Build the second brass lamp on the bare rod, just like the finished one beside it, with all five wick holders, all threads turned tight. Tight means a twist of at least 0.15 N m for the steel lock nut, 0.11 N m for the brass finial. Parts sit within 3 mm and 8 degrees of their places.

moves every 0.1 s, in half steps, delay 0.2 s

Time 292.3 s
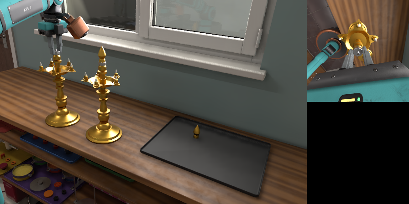C525 R401576521500600500566500575027

hold
hold
hold
R502498496500454500514
R502498496500410500500
R500498497500372500500
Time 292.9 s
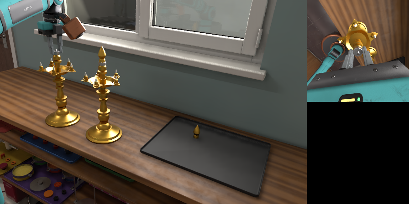C525 R401576521500600500565500576029

R499498498500360500500
R499498498500356500500
R500496498500356500500
R500496498502356500500
R500498498502356500500
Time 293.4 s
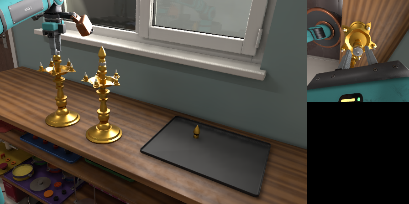C525 R401576521500600499486500599041

R499498497502358501500
R500498497500358500500
R499498498500358500500
R499498498500356500500
R499498498501356502500
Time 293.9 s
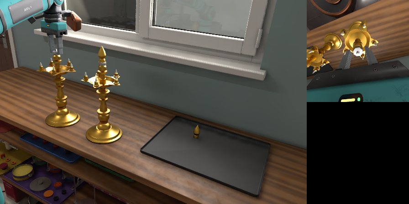C525 R401575521500600500408500540041

R500498496500356502500
R500498496500358502500
R501498498500386500500
R501498498500430500460
R498498499500498500500
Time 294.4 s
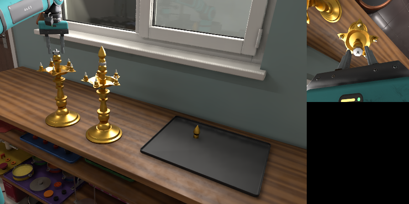C525 R401575521500600500418500443041

R500498497500564500500
R500498497500612500500
R500498497500636500500
R501498498500642500500
R501498498500644500500
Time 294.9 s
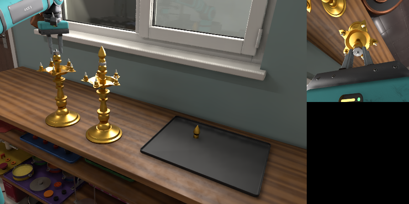C525 R401575521500600500409500459027

R500498498500644500500
R500498498500644500500
R499498498500644500500
R501498497500642500500
R502498499500642500500
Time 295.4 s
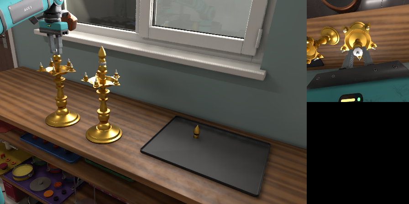C525 R401576521500600500417500556027

R501498498500642500500
R501498498500644500500
R501498498501644498500
R502498498500644498500
R502498498500630500500
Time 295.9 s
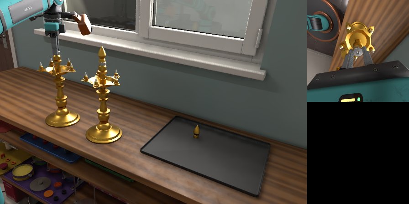C525 R401576521500600500505500600027

R501498497500588500500
R501498497500532500514
R500498497500460500500
R500498497500406500500
R500498497500372500500
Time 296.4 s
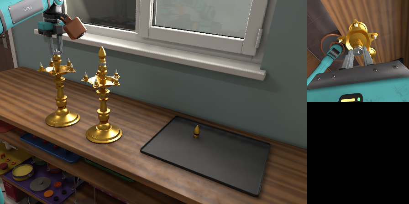C525 R401576521500600500565500576039

R499498498500360500500
R499498498502356499500
R500498498502356500500
R500498498502356500500
R499498498500356500500
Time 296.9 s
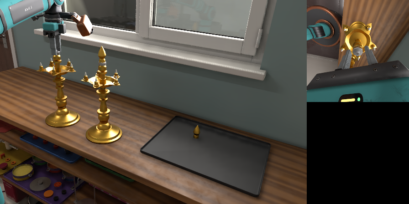C525 R401576521500600500482500598041

R499498497500356500500
R500498497502358501500
R500498497501358502500
R501498497501358502500
R499498498500356500500
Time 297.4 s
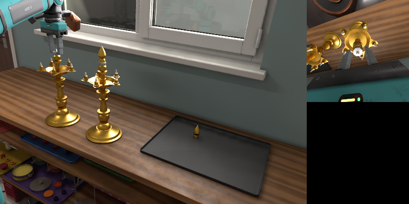C525 R401576521500600500403500526041

R500498498500356500500
R498496498500360500500
R499496497500394500500
R499498497500440500460
R500498497502512501500
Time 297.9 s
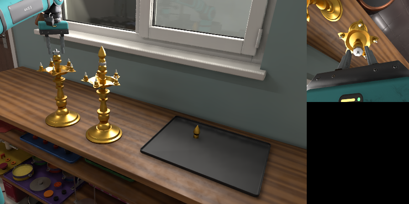C525 R401576521501600500420500440041

R500498497501576501500
R500498497501620501500
R500498497500638500500
R501498498500642500500
R501498498500644500500
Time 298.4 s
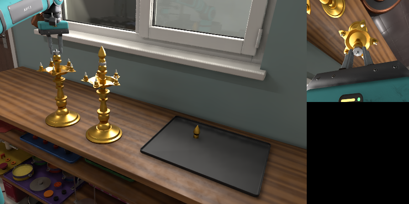C525 R401576521500600500407500463027

R500498498500644500500
R500498498500644500500
R499498498500644500500
R501498497500642500500
R500498497500642500500
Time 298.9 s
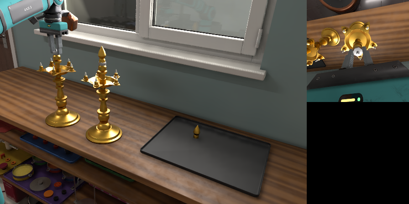C525 R401576521500600500420500560027

R501498498500642500500
R501498498500644500500
R500498498500644500500
R500498498500644500500
R502498498500622500500
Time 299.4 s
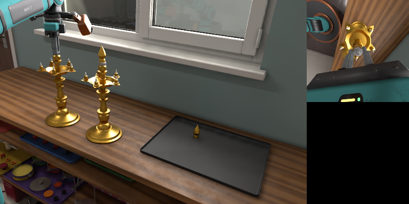C525 R401576521500600500519500598027

R501498497500580500500
hold
hold
hold
hold
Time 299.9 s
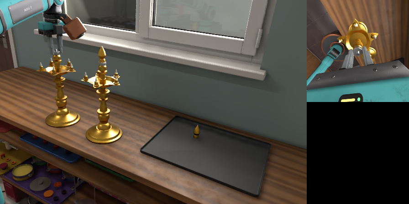C525 R401576521499600500568500574027

R500498497501454499514
R500498497501408499500
R500498497500372500500
R499498498500360500500
R499498498500358500500
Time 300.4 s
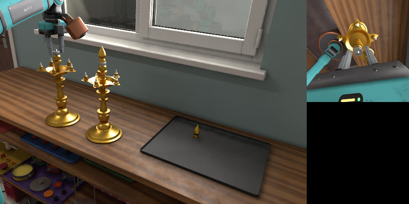C525 R401576521500600500545500590041

R500498498502356500500
R500498498502356500500
R500498498502356500500
R499498497500356500500
R500498497500356500500
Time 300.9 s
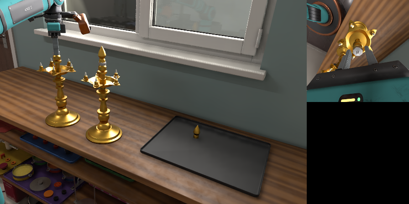C525 R401576521500600500447500585041

R500498497500358500500
R499498498501358502500
R499498498501358502500
R500498498500356502500
R500498498500358500500
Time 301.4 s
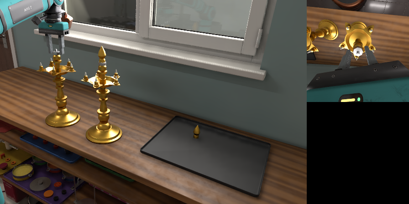C525 R401576521500600500401500490041

R499498497500386500500
R499498497500430500460
R500498497500498500500
R500498497501564501500
R500498497501612501500
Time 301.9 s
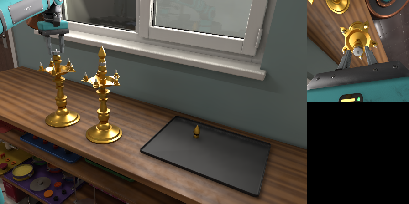C525 R401576521500600500430500429028

R500498497500636500500
R501498498500642500500
R501498498500644500500
R500498498500642500500
R500498498500644500500
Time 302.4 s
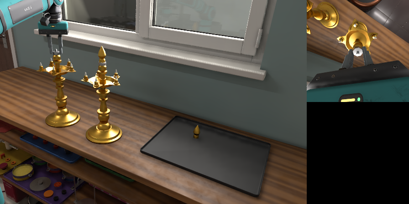C525 R401576521500600500400500499027

R499498498500644500500
R501498497500644500500
R500498497500642500500
R501498498500642500500
R501498498500642500500
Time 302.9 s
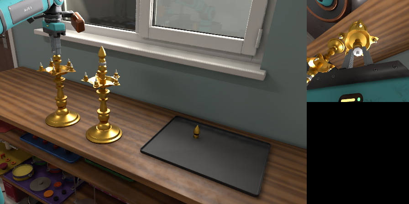C525 R401576521500600500455500590027

R501498498500644500500
R500498498500644500500
R500498498500630500500
R501498497500588500500
R501498497500532500514
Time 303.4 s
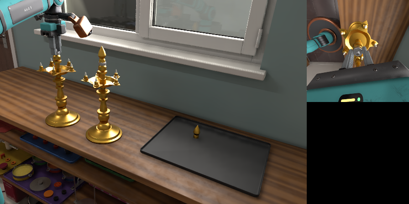C525 R401576521500600500544500590027

R500498497500460500500
R500498497500406500500
R499498498500372500500
R499498498500360500500
R499498498500356500500
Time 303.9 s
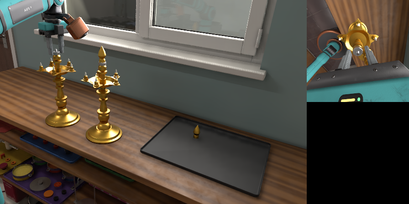C525 R401576521500600500541500591041

R500498498502356500500
R500498498502356500500
R499498498502358501500
R499498497500358500500
R500498497500356500500
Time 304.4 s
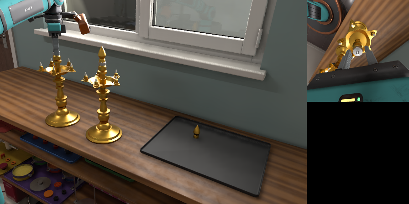C525 R401576521500600500436500577041

R500498497500356500500
R501498497501356502500
R499498498501358502500
R500498498500358502500
R498498498500360500500
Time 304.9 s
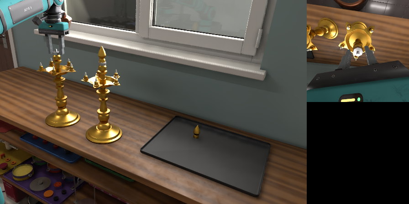C525 R401576521500600500401500485041

R499498497500394500500
R499496497500440500460
R500498497502512501500
R500498497501576501500
R500498497500620500500
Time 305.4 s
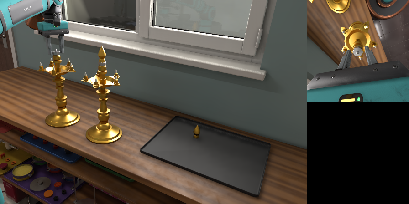C525 R401576521500600500431500428028

R500498497500640500500
R501498498500644500500
R501498498500644500500
R500498498500642500500
R500498498500642500500
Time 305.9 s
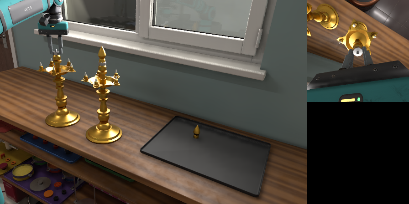C525 R401576521500600500401500513027

R499498498500642500500
R501498497500644500500
R500498497500644500500
R501498498500644500500
R501498498500642500500
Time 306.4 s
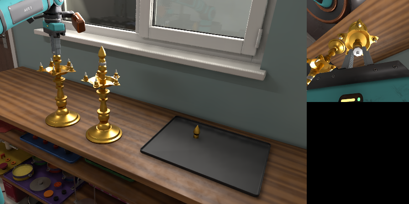C525 R401576521500600500450500587027

R500498498500642500500
R500498498500642500500
R500498498500624500500
R501498497500580500500
R501498497500538500500
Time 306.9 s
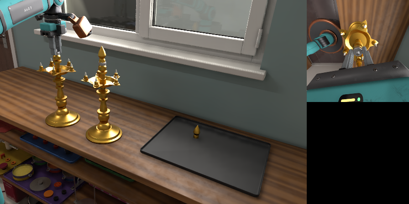C525 R401576521500600500547500588027

hold
hold
hold
R500498497500454500514
R500498497500410500500
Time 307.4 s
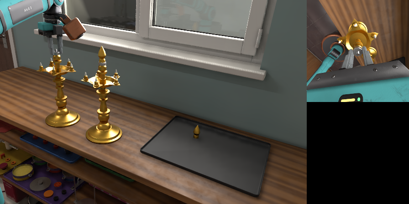C525 R401576521500600500568500573027

R500498497500372500500
R499498498500360500500
R499498498502358499500
R500498498502356500500
R500498498502356500500
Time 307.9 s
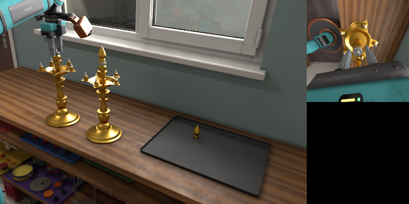C525 R401576521500600499496501600041

R500498498500356500500
R499498497500358500500
R500498497500358500500
R500498497501358502500
R499498498501356502500
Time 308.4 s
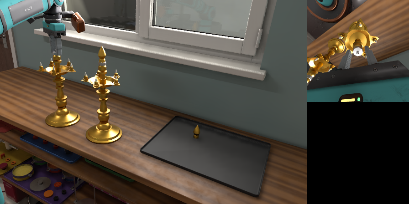C525 R401576521500600499413501549041

R499498498501356502500
R500498498500356500500
R500496498500358500500
R499496497500386500500
R499498497499430502460
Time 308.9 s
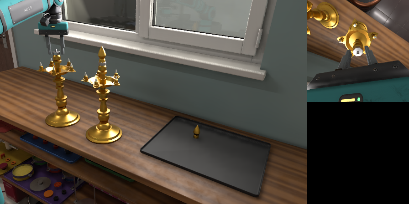C525 R401576521500600500408500460041

R500498497499498502500
R500498497500564500500
R500498497500612500500
R500498497500636500500
R501498498500642500500
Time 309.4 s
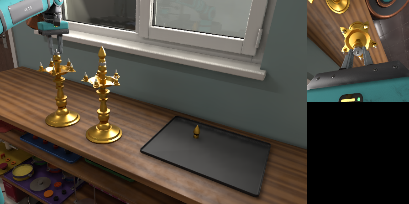C525 R401576521500600500418500442027

R501498498500644500500
R500498498500644500500
R500498498500644500500
R499498498502642499500
R501498497502642499500
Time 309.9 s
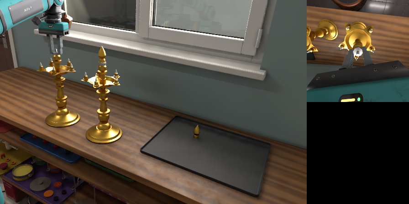C525 R401576521500600500408500539027

R500498497502642499500
R501498498500644500500
R501498498500644500500
R501498498501644498500
R500498498500644498500
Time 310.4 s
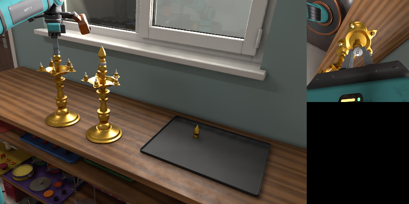C525 R401576521499600500495500600027

R502498498500630498500
R501498497500588500500
R501498497500532500514
R500498497499460498500
R500498497499406499500
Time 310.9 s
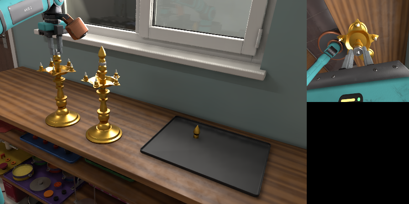C525 R401576521500600500566500575033

R499498498500370500500
R499498498500360500500
R499498498500356500500
R500498498502356500500
R500498498502356500500
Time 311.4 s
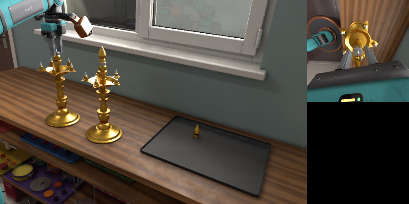C525 R401576521500600499492501600041

R499498498502356501500
R499498497500358500500
R500498497500358500500
R500498497500358500500
R501498497501356502500
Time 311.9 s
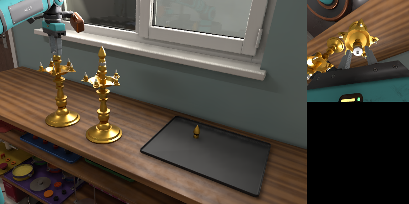C525 R401576521500600500416500554041

R499498496501356502500
R500498498500356502500
R498498498500360500500
R501498498500394500500
R499498497500442500460
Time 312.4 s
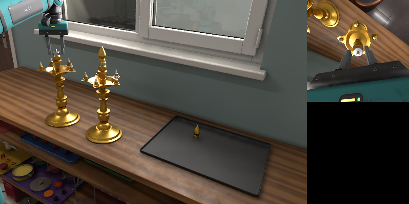C525 R401576521500600500410500456041

R500498497500514500500
R499498499500576500500
R499498499500618500500
R500498497500638500500
R501498498500642500500
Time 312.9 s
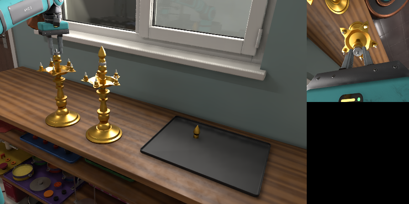C525 R401576521500600500416500446027

R501498498500644500500
R500498498500644500500
R500498498500644500500
R499498498500644500500
R502498499500642500500
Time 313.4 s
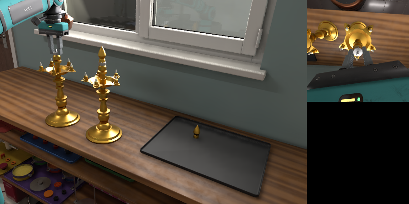C525 R401576521500600500409500542027

R501498499500642500500
R501498498500642500500
R501498498500644500500
R500498498500644500500
R502498498500644500500
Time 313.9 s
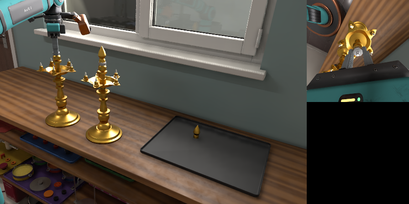C525 R401576521500600500488500599027

R502498498500622500500
R501498497500580500500
hold
hold
hold
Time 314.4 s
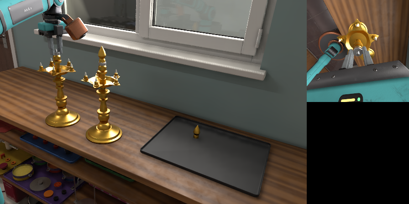C525 R401576521500600500566500575027

hold
R500498497500514500500
R500498497500528500500
R502498496500540500500
R501498496500540500500
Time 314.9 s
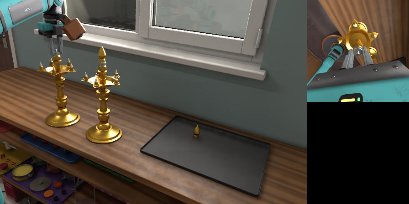C525 R401576521500600500572500570027

R501498496500530500500
hold
hold
hold
hold
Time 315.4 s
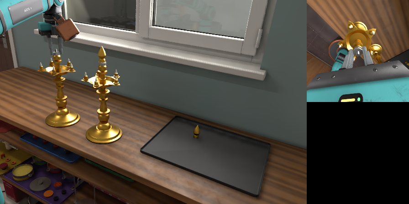C525 R401576521500600500583500555027

R499498497
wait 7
R499498497500456500514
R502498497500412500500
R502498497500376500500
R500498497501372499500
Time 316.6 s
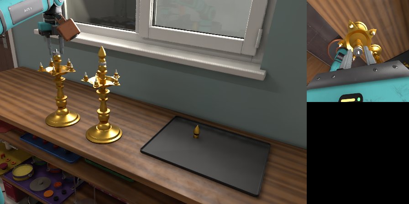C525 R401576521499600500565500576041

R499498498502406499500
R499498498502448499460
R499498498
hold
hold
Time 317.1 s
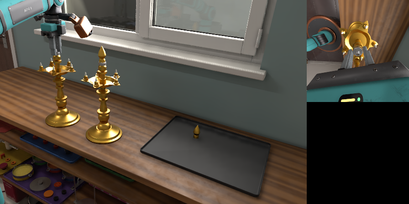C525 R401576521500600500520500598027

R500498498500502500500
R500498498500514500500
R500498498500528500500
R500498498500540500500
R499498498500546500500
R499498498500546500500
R499498498500544500500
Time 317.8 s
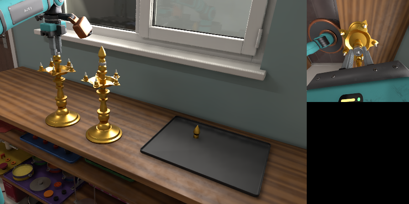C525 R401576521500600500537500593027

R499498498500532500500
hold
hold
hold
hold
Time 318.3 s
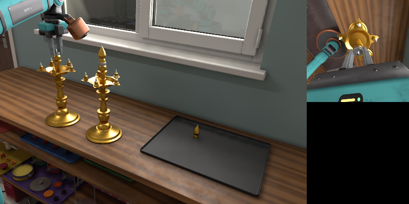C525 R401576521500600500554500584027

R499498498500502500516
hold
hold
hold
R501488497
